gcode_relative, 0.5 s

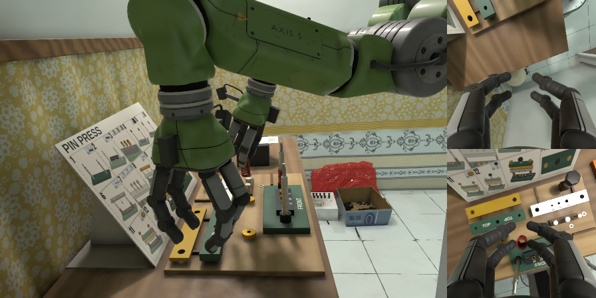R 470 37 168, 35 -8 -93, -26 -97 -1, 17, tips 18 -16 147, 18 16 146, -18 18 147, -18 -17 147. L 486 387 196, 0 0 -100, -92 39 0, 34, tips 18 25 146, 18 -25 147, -18 -25 146, -18 25 146. Base. Camera 393 753 420, 14 -94 -31, -99 -12 -9

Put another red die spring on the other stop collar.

T1 G91 G1 X-72.8 Y34.1 Z48.5 A0.2 B-0.7 C0.2 S16.9
T1 M100 (middle) 0.0 -1.1 -0.2
T2 G91 G1 X0.0 Y0.0 Z0.0 A0.0 B0.0 C0.0 S34.4
